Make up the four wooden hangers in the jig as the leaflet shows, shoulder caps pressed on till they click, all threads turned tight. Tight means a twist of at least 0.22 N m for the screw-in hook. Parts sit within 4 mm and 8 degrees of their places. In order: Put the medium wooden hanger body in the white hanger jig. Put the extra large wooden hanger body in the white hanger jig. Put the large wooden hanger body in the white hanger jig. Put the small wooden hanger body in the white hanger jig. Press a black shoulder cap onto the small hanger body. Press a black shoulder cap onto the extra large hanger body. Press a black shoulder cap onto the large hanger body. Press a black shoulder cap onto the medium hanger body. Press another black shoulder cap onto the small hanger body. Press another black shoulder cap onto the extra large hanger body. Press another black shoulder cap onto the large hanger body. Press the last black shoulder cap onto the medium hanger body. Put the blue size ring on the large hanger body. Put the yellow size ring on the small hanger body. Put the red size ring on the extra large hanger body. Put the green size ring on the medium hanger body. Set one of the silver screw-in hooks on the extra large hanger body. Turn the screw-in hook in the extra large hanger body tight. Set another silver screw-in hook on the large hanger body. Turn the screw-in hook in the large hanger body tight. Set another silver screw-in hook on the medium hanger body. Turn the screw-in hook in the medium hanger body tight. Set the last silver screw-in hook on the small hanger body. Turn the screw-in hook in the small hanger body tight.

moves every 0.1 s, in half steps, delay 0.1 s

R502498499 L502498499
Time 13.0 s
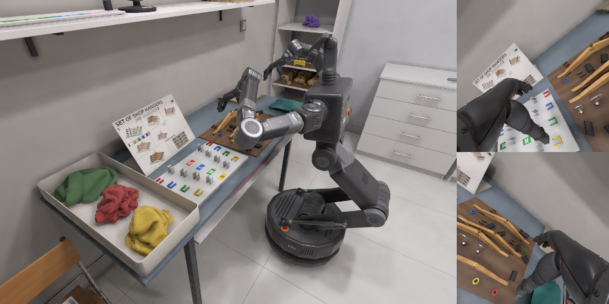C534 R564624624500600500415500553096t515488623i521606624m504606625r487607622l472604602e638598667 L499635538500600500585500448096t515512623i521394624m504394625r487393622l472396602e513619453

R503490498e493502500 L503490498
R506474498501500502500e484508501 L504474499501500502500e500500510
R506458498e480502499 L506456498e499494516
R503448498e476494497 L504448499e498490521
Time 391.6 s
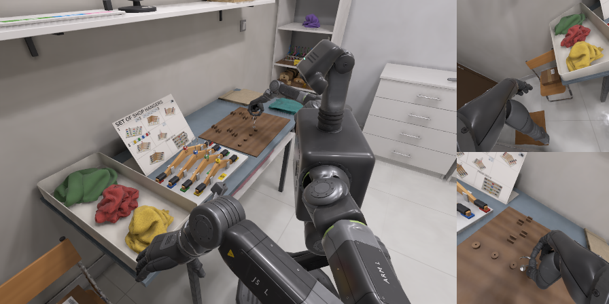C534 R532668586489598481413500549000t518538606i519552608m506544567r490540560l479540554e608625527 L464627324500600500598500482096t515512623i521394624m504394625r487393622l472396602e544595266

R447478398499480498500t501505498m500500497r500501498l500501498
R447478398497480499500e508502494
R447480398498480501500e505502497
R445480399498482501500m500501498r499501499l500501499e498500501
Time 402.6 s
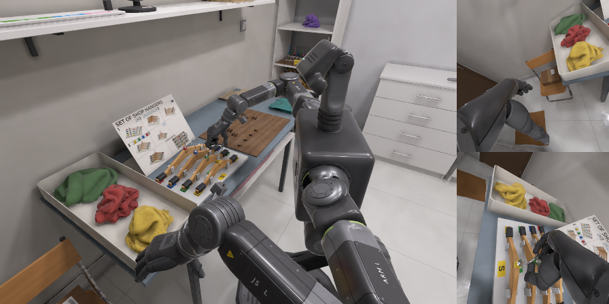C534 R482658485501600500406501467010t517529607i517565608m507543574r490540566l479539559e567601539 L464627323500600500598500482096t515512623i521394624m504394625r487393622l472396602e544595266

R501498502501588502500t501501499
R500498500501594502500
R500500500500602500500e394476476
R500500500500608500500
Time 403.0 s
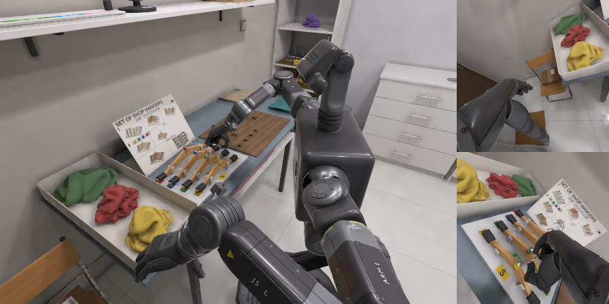C534 R482658485500600500404500529010t517529606i518565608m507543574r490540566l479539559e557598538 L464627323500600500598500482096t515512623i521394624m504394625r487393622l472396602e544595266

R500500500502610499500
R502500499501608497500e386484448
R501500497501608497500e397458440
R502500499501608497500t501500500e415456440 Le500500500
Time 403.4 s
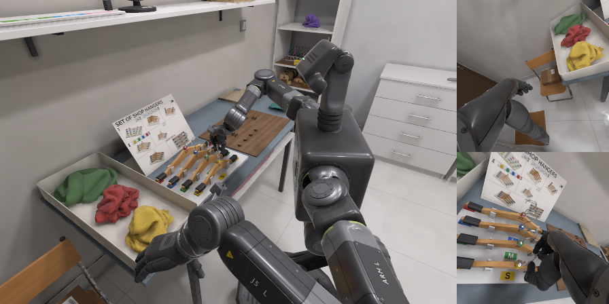C534 R482658485499600499451500587010t517529606i518565608m507543574r490540566l479539559e534595530 L464627323500600500598500482096t515512623i521394624m504394625r487393622l472396602e544595266

R502498499502608499500
R503500501501554497500
R501496502501470497500e512492506
R502484503501430497500
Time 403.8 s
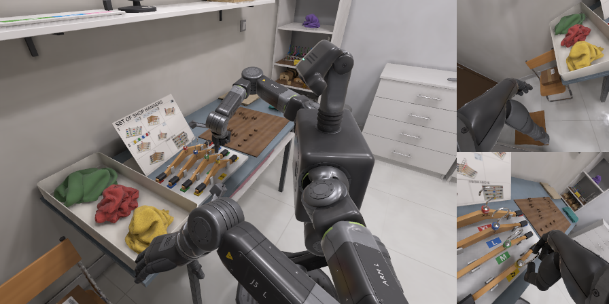C534 R482658484499600500512500599010t517529606i518564608m507543574r490540566l479539559e521590521 L463628323500600500598500482096t515512623i521394624m504394625r487393622l472396602e544595266

R504462502502436499500
R501460502500436500500
R498480504499414498500t499500500e578498543
R498496504499394498500e605512554
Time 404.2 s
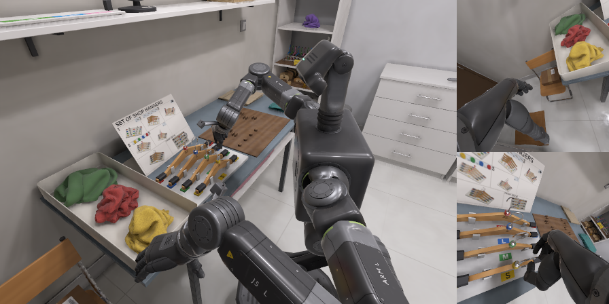C534 R482652484500600500465499594010t518529606i518564608m507543574r490540566l479539559e530587526 L464627323500600500598500482096t515512623i521394624m504394625r487393622l472396602e544595266

R498500504500388500500
R499500503498388501500
R499498503498396501500
R497498502499402503500
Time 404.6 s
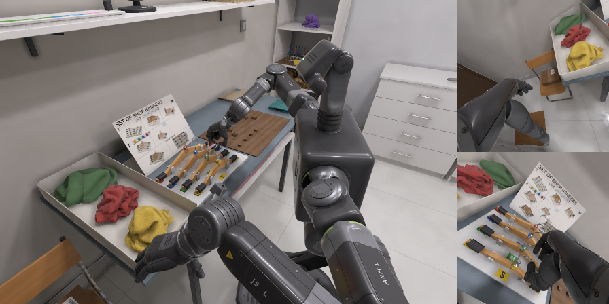C534 R482652485501600500409501542010t517529606i518564608m507543574r490540566l479539559e552592536 L464627323500600500598500482096t515512623i521394624m504394625r487393622l472396602e544595266

R496500501498410501500e565520506
R496500501500414500500
R496500501498416501500
R497500499497418499500
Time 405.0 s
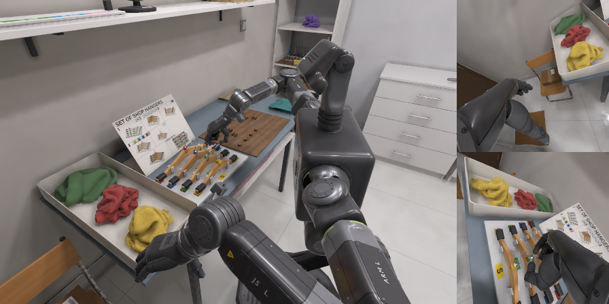C534 R482652485500600501403501476010t517529606i518564608m507543574r490540566l479539559e566597539 L464627323500600500598500482096t515512623i521394624m504394625r487393622l472396602e544594266

R496498501497418499500
R497500499500414500500
R497500499500408500500e451510495 Le498500501
R498500497500400500500
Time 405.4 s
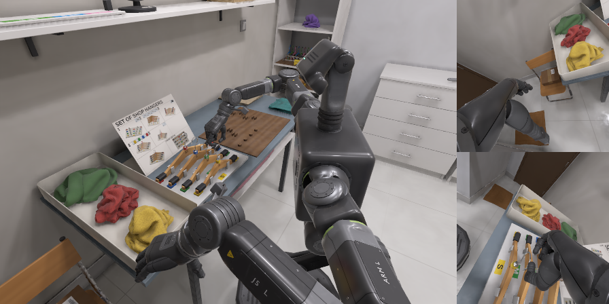C534 R481652484500600501433501426010t517529606i518564608m507543574r490540566l479539559e564597539 L464627324500600500598500482096t515512623i521394624m504394625r487393622l472396602e544594266

R499500496499392498500
R498508497500406500500
R499530498500442500500
R501538502500474500500
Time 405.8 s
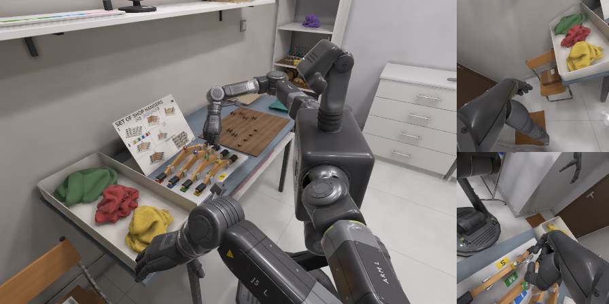C534 R481652484500600500498500400010t517529606i518564608m507543574r490540566l479539559e549599536 L464627324500600500598500482096t515512623i521394624m504394625r487393622l472396602e544594266

R504524502
hold
hold
hold
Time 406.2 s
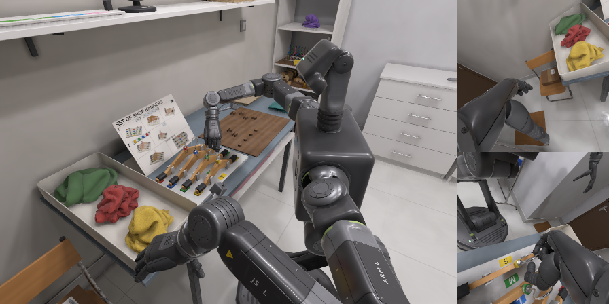C534 R481658484500600500509500400010t517529606i518564608m507543574r490540566l479539559e546601535 L464627324500600500598500482096t515512623i521394624m504394625r487393622l472396602e544594266

R498498501500544500500
R498498504500586500500
R501498504500602500500e584494520
R502498503498600501500
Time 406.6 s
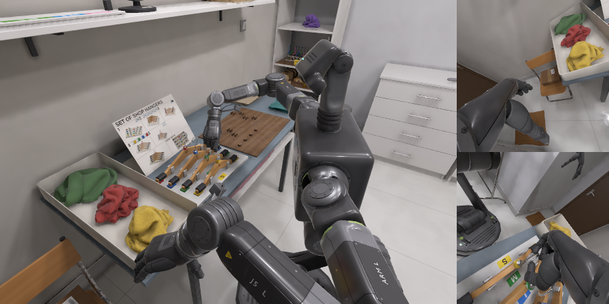C534 R481658484500600501480501402010t517529606i518564608m507543574r490540566l479539559e553601537 L463627323500600500598500482096t515512623i521394624m504394625r487393622l472396602e544594266

R501498502498592501500t501500500
R501498502498586501500
R500498500499580503500t501500501
R500498500500580500500
